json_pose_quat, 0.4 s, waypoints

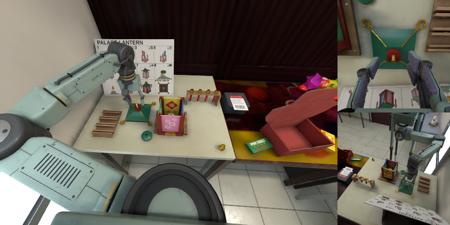R 658 205 93, 0 0 -100, -2 100 0, 58. Base. Camera 232 5 547, 63 4 -78, 7 -100 0
{"arm": {"position": [0.658, 0.205, 0.093], "rotation": [0.001, -0.009, 1.000, 0.001], "gripper": 0.058}, "base": [0.000, 0.000, 0.000]}

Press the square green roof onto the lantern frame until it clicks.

{"arm": {"position": [0.659, 0.204, 0.053], "rotation": [0.000, -0.009, 1.000, 0.001], "gripper": 0.018}}
